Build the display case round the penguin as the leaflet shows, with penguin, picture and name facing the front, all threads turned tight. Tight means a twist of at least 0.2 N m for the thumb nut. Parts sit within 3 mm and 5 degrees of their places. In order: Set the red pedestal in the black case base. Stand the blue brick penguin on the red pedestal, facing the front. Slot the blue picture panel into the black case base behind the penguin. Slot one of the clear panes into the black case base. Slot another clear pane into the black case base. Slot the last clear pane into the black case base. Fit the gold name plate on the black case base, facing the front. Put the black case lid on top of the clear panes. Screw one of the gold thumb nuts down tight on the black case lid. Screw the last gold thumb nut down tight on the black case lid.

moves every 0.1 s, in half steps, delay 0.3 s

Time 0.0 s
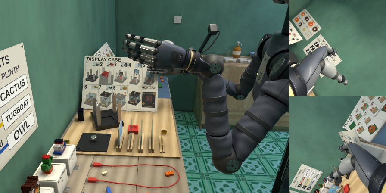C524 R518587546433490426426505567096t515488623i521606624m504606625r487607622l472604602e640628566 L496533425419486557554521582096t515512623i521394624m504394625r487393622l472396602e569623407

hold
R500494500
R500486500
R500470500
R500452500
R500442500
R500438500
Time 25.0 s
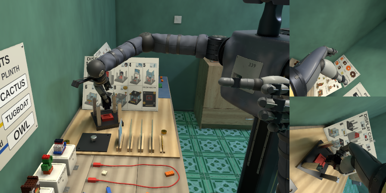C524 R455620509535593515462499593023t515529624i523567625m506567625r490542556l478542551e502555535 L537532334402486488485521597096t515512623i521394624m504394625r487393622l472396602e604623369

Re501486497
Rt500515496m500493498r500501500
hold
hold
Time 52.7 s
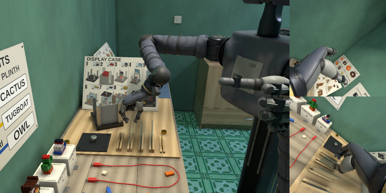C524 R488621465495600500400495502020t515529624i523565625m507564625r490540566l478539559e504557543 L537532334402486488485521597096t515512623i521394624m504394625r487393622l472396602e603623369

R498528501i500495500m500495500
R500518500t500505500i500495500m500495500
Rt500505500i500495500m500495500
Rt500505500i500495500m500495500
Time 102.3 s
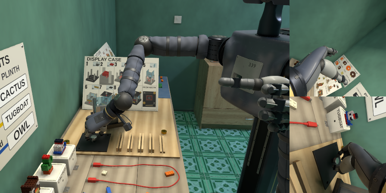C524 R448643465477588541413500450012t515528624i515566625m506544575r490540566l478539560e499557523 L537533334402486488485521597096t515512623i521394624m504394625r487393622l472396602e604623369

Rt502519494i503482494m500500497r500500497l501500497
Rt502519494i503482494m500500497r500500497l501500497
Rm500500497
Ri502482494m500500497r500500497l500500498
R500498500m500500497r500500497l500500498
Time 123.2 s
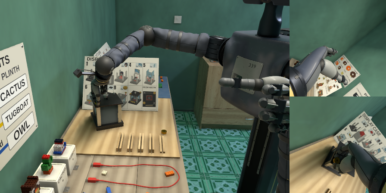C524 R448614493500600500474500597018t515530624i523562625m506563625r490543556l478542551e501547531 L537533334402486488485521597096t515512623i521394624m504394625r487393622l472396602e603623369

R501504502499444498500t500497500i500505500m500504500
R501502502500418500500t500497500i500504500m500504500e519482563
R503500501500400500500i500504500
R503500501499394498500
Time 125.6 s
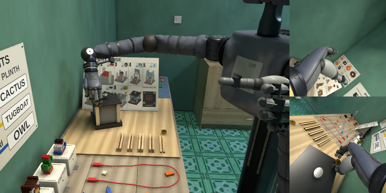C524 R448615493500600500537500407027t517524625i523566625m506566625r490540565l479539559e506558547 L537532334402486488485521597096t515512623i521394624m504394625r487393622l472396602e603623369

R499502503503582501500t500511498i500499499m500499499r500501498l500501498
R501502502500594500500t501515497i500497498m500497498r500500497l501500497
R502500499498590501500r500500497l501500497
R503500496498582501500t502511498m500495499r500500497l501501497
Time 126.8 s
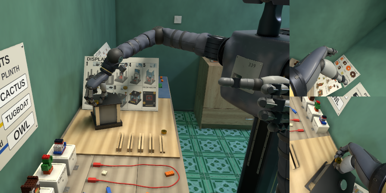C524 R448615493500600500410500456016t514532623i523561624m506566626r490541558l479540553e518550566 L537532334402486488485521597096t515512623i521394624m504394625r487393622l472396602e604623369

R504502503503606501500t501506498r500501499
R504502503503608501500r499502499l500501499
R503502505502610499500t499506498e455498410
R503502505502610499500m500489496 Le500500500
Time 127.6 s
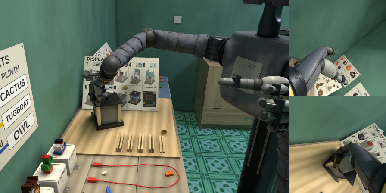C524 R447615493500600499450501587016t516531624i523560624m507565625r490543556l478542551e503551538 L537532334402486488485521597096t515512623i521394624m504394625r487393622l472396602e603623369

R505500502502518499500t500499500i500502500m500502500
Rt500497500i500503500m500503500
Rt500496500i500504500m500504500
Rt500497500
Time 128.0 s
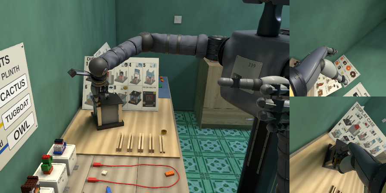C524 R448615493500600500484500599019t517530624i524562624m506566625r490543556l478542551e501553530 L537533334402486488485521597096t515512623i521394624m504394625r487393622l472396602e603623369

Rm500503500
R500498500500492500500
R504496503500478500500e503490519
R504496503500450500500t500499500i500501500r500499502l500499501 Le500500500
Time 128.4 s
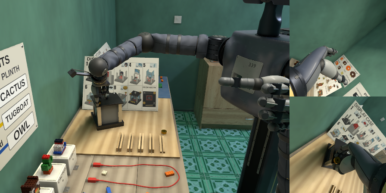C524 R448615493500600500485500599026t517527624i524566624m506569625r490543556l478542551e501553530 L537532334402486488485521597096t515512623i521394624m504394625r487393622l472396602e603623369

R502498504500418500500t499498500i500502500m500499500r500498504l500498504e519478563
R501500502500398500500i500503501r501497505l501497504
R500498500498392501500r500499506l501499505
R501500502498392501500
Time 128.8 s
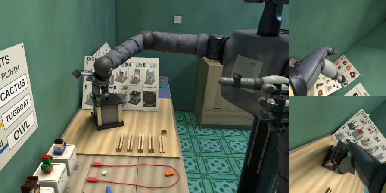C524 R449615493500600501450500587028t516526624i524567624m506570625r490542557l478541552e503551538 L537533334402486488485521597096t515512623i521394624m504394625r487393622l472396602e603623369

R501498502500392500500t499499500i500501500r500500504l501500502e547496586
R500498500500394500500l500500502
R500500500498396501500r500500502
R500500500497404499500r500500502l500500502
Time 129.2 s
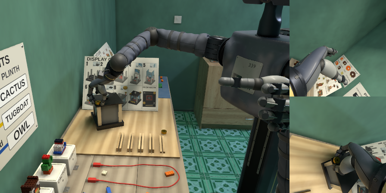C524 R449615493500600501403500525030t516525624i524569625m506570625r490541564l478539557e511550557 L537532334402486488485522597096t515512623i521394624m504394625r487393622l472396602e603623369

R498498501497416499500
R496498502497424499500
R498500501498428501500e506502506
R497500499498430501500
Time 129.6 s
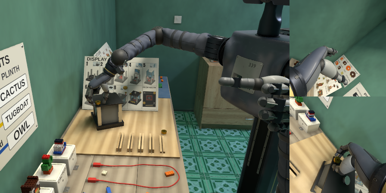C524 R449615493500600501411501455031t515524624i524570625m506570625r490541566l478539559e519551567 L537532334402486488485521597096t515512623i521394624m504394625r487393622l472396602e603623369

R497498499498430501500
R498500501500428500500e483528482 Le500502500
R500500500500420500500e475540466
R500502500499408498500
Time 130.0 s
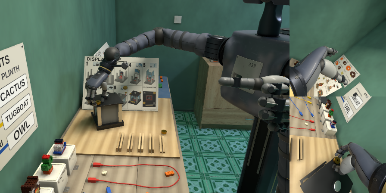C524 R449614493500600500445500417031t515524624i524570625m506570625r490541566l478539559e518553567 L537532334402486488485521597096t515512623i521394624m504394625r487393622l472396602e604623369

R500502500500402500500
R499500498500406500500t500501500i500499500m500499500
R501498497500430500500t500504500i500496500m500496500
R502500499500462500500
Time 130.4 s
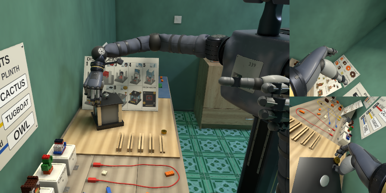C524 R449615494500600500506500400031t515524624i524570625m506570625r490541566l478539559e511560557 L537532334402486488485522597096t515512623i521394624m504394625r487393622l472396602e604623370

R501500502503502501500i500496500m500496500
R501500502503536501500t500499500i500501500m500501500e518494538
R501500502500568500500t500504500i500499500m500499500r500500499
R501498502500590500500t501509498i499496499m500496499r500500497l501500498e545486578
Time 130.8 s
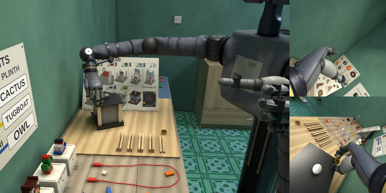C524 R449615493500600500535500407025t515526624i524566625m506566625r490541566l478539559e507561548 L537532334402486488485521597096t515512623i521394624m504394625r487393622l472396602e604623370

R501498502500596500500t501513497i499493498m500494498
R502498499498590501500t500498500i500500501m500501500r500500501l500500501
R502498499498582501500t501502500i500499500m500499500r500500501l500500501
R499498498499576503500t502507499i500497499m500497499r500500499l500500499e519480526
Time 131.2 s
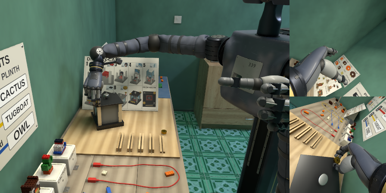C524 R449615494500600501478501403019t514530624i523564625m506564625r490541564l479539558e515558562 L537532334402486488485522597096t515512623i521394624m504394625r487393622l472396602e604623369

R499498498501572502500t502512497i499495498m500494498r500500497
R500498500500572500500r500500497l501500497
R499500498500576500500t502512497i499495499m499494498r500500497
R499498498500582500500r500500497l501501498
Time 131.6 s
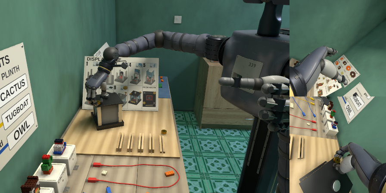C524 R449615494500600501428501430019t514530624i524564625m507564625r490540564l479539557e519555568 L537532334402486488485521597096t515512623i521394624m504394625r487393622l472396602e604623369

R499498498501588502500r500500497l500501498e477492471
R499500498501596502500m500494498r500500497l500500498
R498498501500602500500l500500498
R498498501500606500500r500501497l500501498
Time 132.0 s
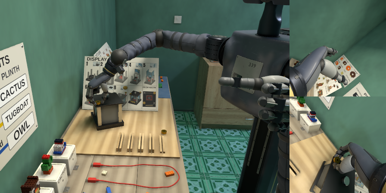C524 R449615493500600500402500482018t515531624i523564625m506564625r490540560l479540555e517554565 L537532334402486488485521597096t515512623i521394624m504394625r487393622l472396602e603623369

R498500501500608500500e452498412
R498500501502608499500
R500498500502606499500r499501499l500501499
R501500502502600499500e470510416
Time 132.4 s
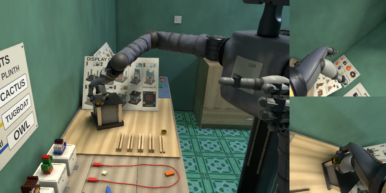C524 R449615493500600499417500555019t515530624i523563625m506564625r490541557l479541552e508554551 L537532334402486488485521597096t515512623i521394624m504394625r487393622l472396602e603623369

R501500502501584497500t502508498i500497499m500497499e478492427 Le500498500
R503498501501554497500t500502500i500499500m500499500r501500500l500499500
R503498501502518499500t500499500i500501500m500501500l500499501e497484481
R501500502500480500500t500498500i500502500m500502500e502474508
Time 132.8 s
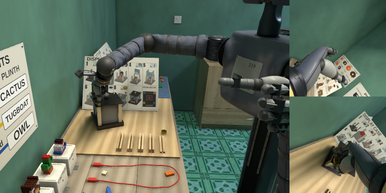C524 R449615493499600500473500596019t515530624i524563625m506564625r490542556l478542551e501554534 L537532334402486488485521597096t515512623i521394624m504394625r487393622l472396602e603623369

R501500502500448500500t500497500i500504500m500504500
R501500502500420500500t500496500i500504500m500504500
R500498500499402498500
R501500502499394498500i500502500r499500503l501499503
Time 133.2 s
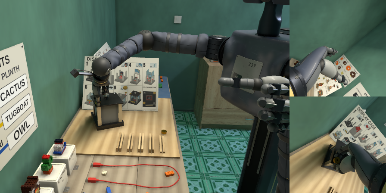C524 R449615493499600500464500593024t514527624i524566625m506566625r491542557l478541552e502551535 L537533334402486488485521597096t515512623i521394624m504394625r487393622l472396602e604623369

R501500502500394500500m500501500r499499504
R503500501500394500500i500501500r500499507
R502498499498394501500r500499505l500500502
R500498500498398501500r500499504e543504561
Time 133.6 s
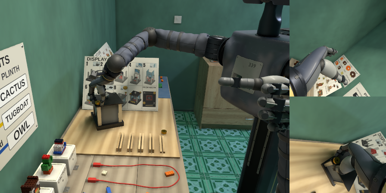C524 R449615493500600500410500544030t514524624i524569625m506569625r490541559l479540554e509550552 L537532334402486488485522597096t515512623i521394624m504394625r487393622l472396602e603623369

R500500500498404501500t501500500r500500502l500500502
R498500501498414501500r500500502
R498500501497422499500l500500502
R498498501499428498500
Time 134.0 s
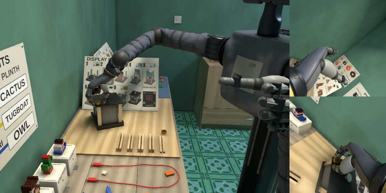C524 R449615493500600501404500471030t514524624i524569625m506570625r490540565l478540556e517551566 L537532334402486488485522597096t515512623i521394624m504394625r487393622l472396602e604623369

R498498501499430498500l500500502
R497498499498428501500
R498500501498426501500
R500500500500420500500l501499501
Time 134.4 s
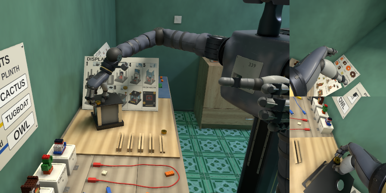C524 R449615493501600501434501425030t515524624i524569625m506570625r490540566l478540558e519553567 L537532334402486488485521597096t515512623i521394624m504394625r487393622l472396602e604623369

R502500499500412500500
R499500498500408500500
R499500498500408500500e451512420
R501500497499426498500t500505500i500496500m500495500
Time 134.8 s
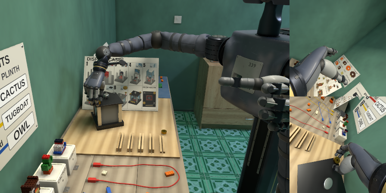C524 R449614494500600501487501401030t515524624i524570625m506570625r490540566l479539560e514557561 L537532334402486488485521597096t515512623i521394624m504394625r487393622l472396602e604623369

R502500499500456500500
R501500502500482500500t500505500i500495500m500495500
Rt500502500i499500500m500500499
Rt500506498i500499499m500499499r500500499l500500499
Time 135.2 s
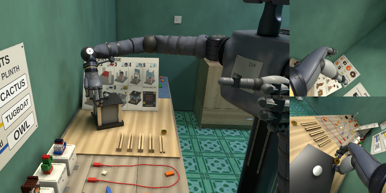C524 R449615493500600500538500408025t515526625i524567625m506566625r490540566l479539560e506559547 L537533334402486488485521597096t515512623i521394624m504394625r487393622l472396602e604623369

Rt501510497i500497499m500497499r500500497l500500497
Rt501513497i500495499m500495499l501500497
R502500499503506501500t501512497r500500497
R503498496503520501500t501512497i499496499m500495499r500500497l501501497
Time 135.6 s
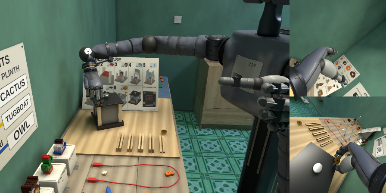C524 R449615493500600500540500408021t515529624i524564625m506564624r490540565l479539559e506559547 L537532334402486488485521597096t515512623i521394624m504394625r487393622l472396602e604623369

R503500496503546501500e524488548
R502500499501578502500t501513496r500500497l500500498
R502500499498596501500r500500497l500500498
R502500499498594501500l500500498
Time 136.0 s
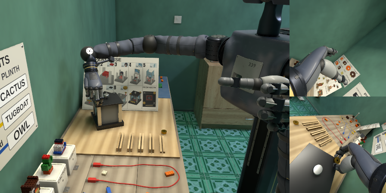C524 R449615493500600501524501403019t515529624i523563624m506563625r490540561l479540555e508558551 L537532334402486488485521597096t515512623i521394624m504394625r487393622l472396602e604623369

R502500499498586501500t502512497r500501498l500501498e533478548
R501500497499580503500
R501500497499576503500
R500500500498572501500t503512497m499495498r499501499l500501499
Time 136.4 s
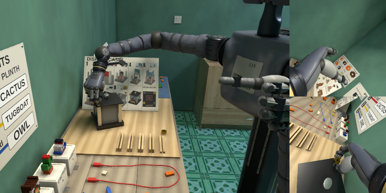C524 R449615493500600501459501409019t514530624i523563625m506564625r491540558l479540553e517555565 L537532334402486488485522597096t515512623i521394624m504394625r487393622l472396602e604623369

R500500500500572500500
R502500499503578501500
R500500500501584502500r500501499l500501499
R500500500501594502500
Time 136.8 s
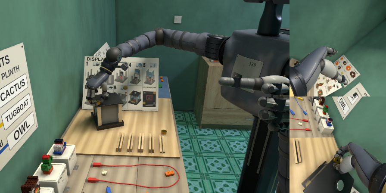C524 R449615493501600501418501443019t515530624i523564625m506564625r490541557l479541552e519552568 L537532334402486488485521597096t515512623i521394624m504394625r487393622l472396602e604623370

R500500500501602502500
R500500500501608502500
R500500500501610502500
R500500500503610501500e453494407
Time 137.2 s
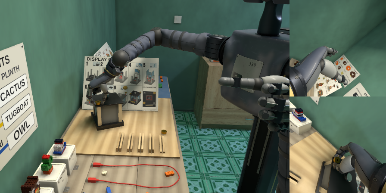C524 R449615493500600500400500507018t515531624i523564625m506564625r490542556l478542551e514552561 L537532334402486488485521597096t515512623i521394624m504394625r487393622l472396602e604623370

R500500500502608499500
R501498502502604499500
R501500502502596499500t500509498r500501500e475504418
R501500502502570499500t500504499i500498499m500498499
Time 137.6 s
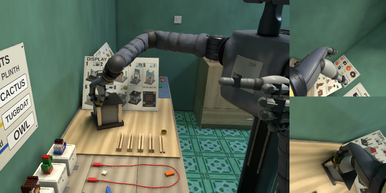C524 R449615493500600500436500577018t516531624i523564625m505564625r490542556l478542551e504552543 L537533334402486488485521597096t515512623i521394624m504394625r487393622l472396602e603623369

R503498501503536501500t499500500i500501500m500501500r500499500e493488467
R503498501500498500500t500499500i500502500m500502500r500499500e500476496
R501498502500464500500t500497500i500503500m500504500
R501498502500432500500t500496500i500504500m500504500
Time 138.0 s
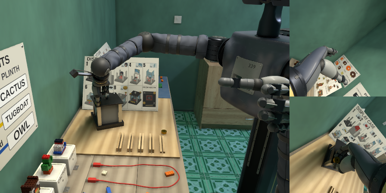C524 R449615493500600501482499598020t516530624i524565625m506564625r490543556l478542551e501552531 L537532334402486488485521597096t515512623i521394624m504394625r487393622l472396602e603623369

R500500500499408498500i500502500
R501500502499398498500t500497500m500502500r500498502l500499501
R501500502500396500500r500499506l501498505
R500500500500394500500i500501500m501501500l500498504
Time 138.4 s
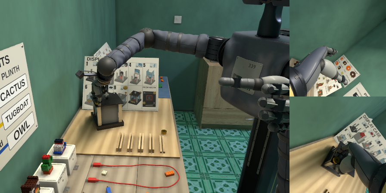C524 R449615493500600501441499581028t515526624i524569625m506568625r490542556l478542551e504549540 L537532334402486488485521597096t515512623i521394624m504394625r487393622l472396602e603623369

R500498500499394498500r500500504l501498506e547498581
R500498500497398499500r500500502l500499504
R500498500497400499500r500500502l500500504
R500500500498408501500r500500502l500500502
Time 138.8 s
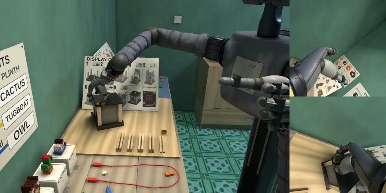C524 R449615493501600502401500516030t515525624i524569625m506569625r490540562l478540556e512549558 L537532334402486488485522597096t515512623i521394624m504394625r487393622l472396602e603623369

R498498501498418501500r500500502
R498498501497426499500r500500502e512500514
R497498499497430499500
R497498499500430500500
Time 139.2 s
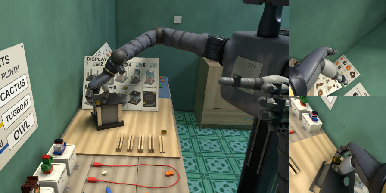C524 R449615493500600502413501451030t515524624i524570625m506570625r490540564l478539559e519551567 L537532334402486488485522597096t515512623i521394624m504394625r487393622l472396602e603623369

R498500501500428500500
R498500501499424498500
R500500500499416498500
R501500497500410500500
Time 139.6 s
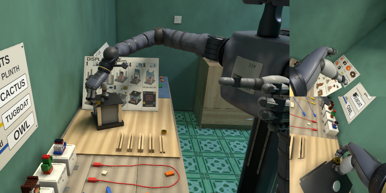C524 R449614493500600502449501414030t515524624i524570625m506570625r490540566l479539560e518552566 L537532334402486488485521597096t515512623i521394624m504394625r487393622l472396602e603623369

R501500497500408500500
R500500500499412498500t500503500i500498500m500497500
R500500500499438498500t500505500i500497500m500496500
R500500500500470500500m500496500e484498467
